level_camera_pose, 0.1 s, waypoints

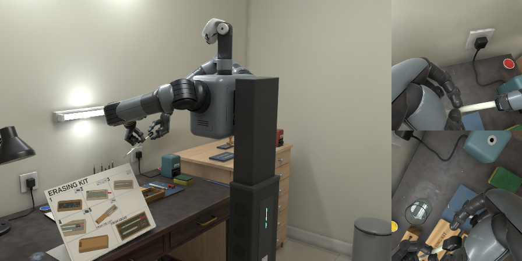R -235 411 2048, -64 47 -61, 32 88 34, 23, tips 16 19 123, 26 72 125, 6 44 69, -13 42 61. L -285 450 2007, 63 74 22, 71 -43 -56, 0, tips 16 -37 108, 24 -52 110, 6 -45 64, -14 -42 57. Base. Camera 696, 0 19 98, 100 0 0
R441603762436547439532588534023t500500500i500500500m500500500r500500500 L429612752563574522571457444000t500500500i500500500m500500500r500500500 B500500500

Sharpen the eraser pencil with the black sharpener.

R441603762436547439520586546026t500498501i500503501m500499504r500499504 L429613752563574522570458443000t506482491i499518485 B500500501
